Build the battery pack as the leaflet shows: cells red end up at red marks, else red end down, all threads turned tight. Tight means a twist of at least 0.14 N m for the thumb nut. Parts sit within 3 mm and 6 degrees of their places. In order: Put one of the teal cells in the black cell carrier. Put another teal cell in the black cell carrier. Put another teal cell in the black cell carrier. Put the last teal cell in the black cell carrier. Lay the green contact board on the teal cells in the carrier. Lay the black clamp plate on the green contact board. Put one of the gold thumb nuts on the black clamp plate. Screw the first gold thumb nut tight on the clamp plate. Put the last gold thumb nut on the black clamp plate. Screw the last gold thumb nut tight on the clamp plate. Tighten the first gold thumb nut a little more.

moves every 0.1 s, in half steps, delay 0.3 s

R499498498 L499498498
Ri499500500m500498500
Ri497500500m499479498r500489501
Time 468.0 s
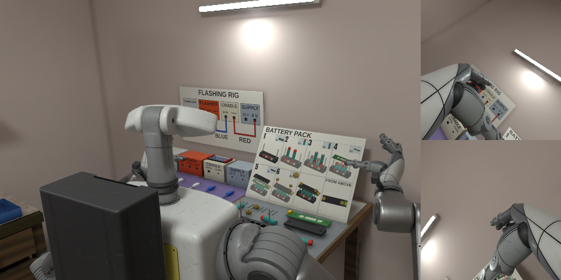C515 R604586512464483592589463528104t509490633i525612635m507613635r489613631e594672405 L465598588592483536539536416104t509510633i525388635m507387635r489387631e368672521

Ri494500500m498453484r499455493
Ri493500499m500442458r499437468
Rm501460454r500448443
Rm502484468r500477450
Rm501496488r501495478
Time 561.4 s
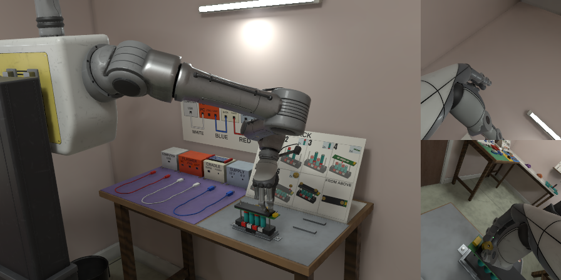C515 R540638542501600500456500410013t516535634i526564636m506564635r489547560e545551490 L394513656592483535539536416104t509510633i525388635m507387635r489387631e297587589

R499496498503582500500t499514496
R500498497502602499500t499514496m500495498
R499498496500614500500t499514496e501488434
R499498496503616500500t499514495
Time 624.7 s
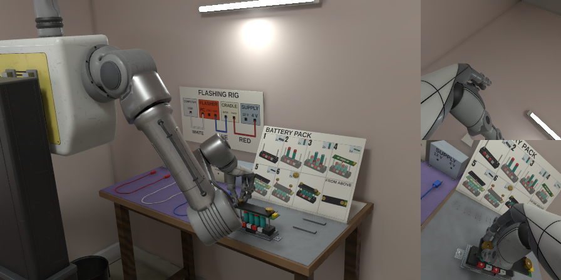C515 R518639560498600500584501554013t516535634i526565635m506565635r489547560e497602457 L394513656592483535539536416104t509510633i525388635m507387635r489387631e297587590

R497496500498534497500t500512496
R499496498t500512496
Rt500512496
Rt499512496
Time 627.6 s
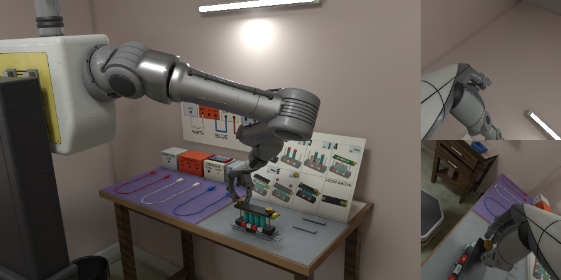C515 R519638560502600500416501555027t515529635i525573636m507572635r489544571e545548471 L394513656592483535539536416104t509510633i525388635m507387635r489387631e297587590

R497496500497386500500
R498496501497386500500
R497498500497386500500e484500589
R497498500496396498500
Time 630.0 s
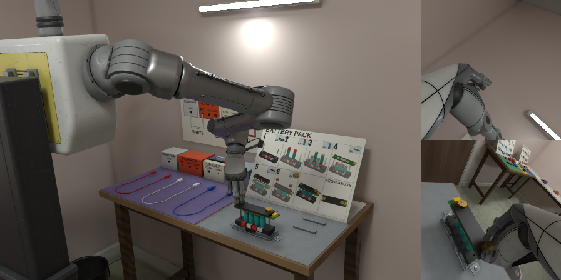C515 R518638561500600500482500402016t516533635i526565636m507565636r489544571e540553511 L394513656592483535539536416104t509510633i525388635m507387635r489387631e297587589

R500498497501584502500t501514496i498492498m499493498r500500497
R500498497503602500500t501514496r500500497e513500443
R499498496503612500500t501514496i498491497r500500497
R499498496501616502500t501514496r500501497
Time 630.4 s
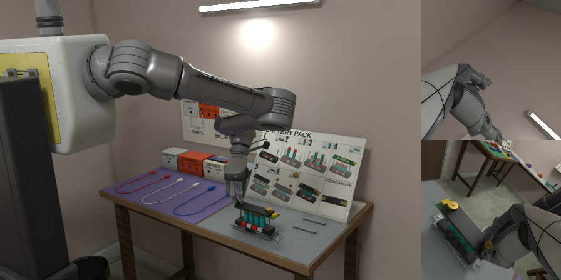C515 R518639561501600500456500410013t516536634i526566635m506566635r489544568e541554508 L394513657592483535539536415104t509510633i525388635m507387635r489387631e297587589

R500500497501614502500t501514495i499492497r500501497e511494407
R500500497503614500500t501515495r500501497
R500498497504616499500t501515496
R502500496504614499500t501515496r500501498
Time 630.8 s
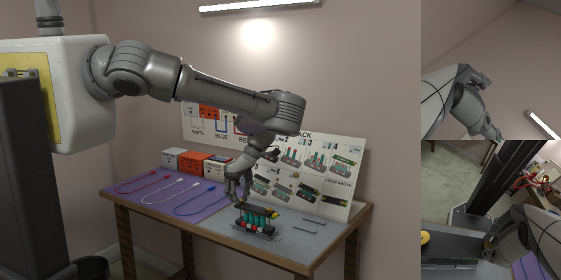C515 R518638561501600499405501468013t516535634i525565635m506565635r489544564e543554493 L394513656592483535539536416104t509510633i525388635m507387635r489387631e297587589

R501500494504610499500t501515496
R498500497504606499500t501514495r500502499e468534402
R494500499506606501500t501514495m500494497e436592396
R493500498504608499500t501514495
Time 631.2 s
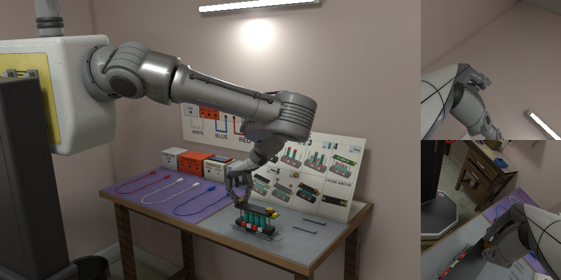C515 R519639561501600498413502549013t516536634i526565635m506565635r489545561e544551473 L394513656592483535539536416104t509510633i525388635m507387635r489387631e297587590

R494500499503610498500t501515496e385648428
R496498501505614496500t501515496
R497498500504616495500t501515496
R497498500501616494500t501515495
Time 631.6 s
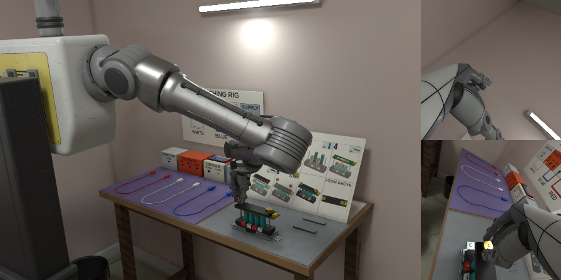C515 R519639560499600498472502596013t516536634i526565635m506565635r489547560e533565453 L394513656592483535539537416104t509510633i525388635m507387635r489387631e297587590

R498498501501616494500t501515495
R500498500501616494500t501515495
R497498500499606496500t500515495e392572599
R497498500499592498500t500515495
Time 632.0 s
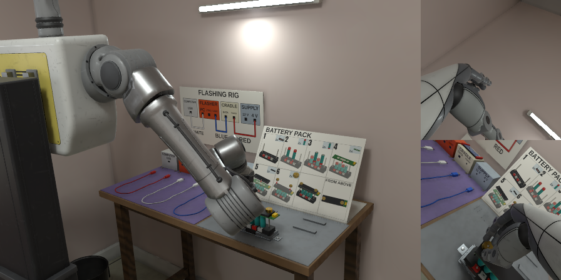C515 R518639560499600500551501586013t516536635i526565635m506565635r489547560e505596451 L394513656592483535539536416104t509510633i525388635m507387635r489387631e297587590

R497498500499570498500t500515496
R497496500498548497500t500515496
R499498498498526497500t500515496
R499498498499510498500t500515495
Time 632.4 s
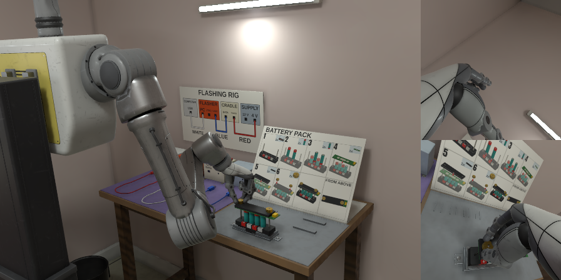C515 R518639561499600501596501526013t516536634i526565635m506565635r489547560e481612469 L394513657592483535539536416104t509510633i525388635m507387635r489387631e297587590

Rt500515495
Rt500515495
Rt500513496m500495498
Rt500506498i499497499m500498499
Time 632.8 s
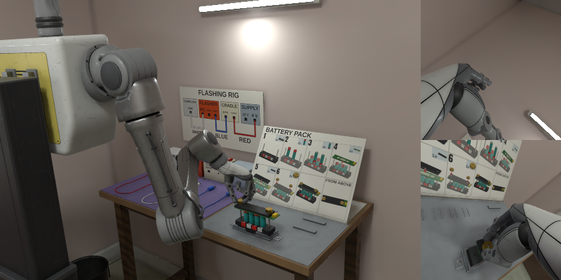C515 R518639561500600501600500504013t516536635i526565635m506565635r489547560e475614476 L394513656592483535539536415104t509510633i525388635m507387635r489387631e297587590

Rt500499500i500501500m500501500
R500496497500498500500
R500496497500494500500
R500496497500488500500t500499500i500501500m500501500
R500496497500480500500t500499500i500502500m500502500e523492481
R500494497500464500500t499494500i500505500m500506500r500499502
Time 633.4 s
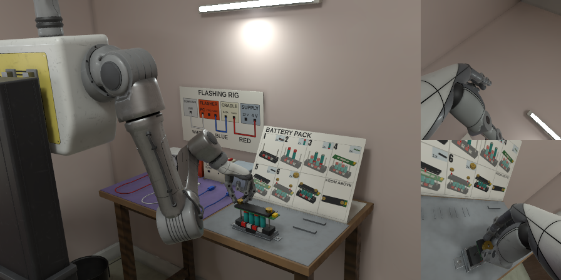C515 R518639561500600500600500504016t516534635i526566636m506567635r489547560e476614477 L394513656592483535539536416104t509510633i525388635m507387635r489387631e297587590

R500494497500446500500t499495500r500498505
R502496496500424500500m500503500r500499506e571462421
R502498496501402502500r500499506
R502498496500388503500r500499505
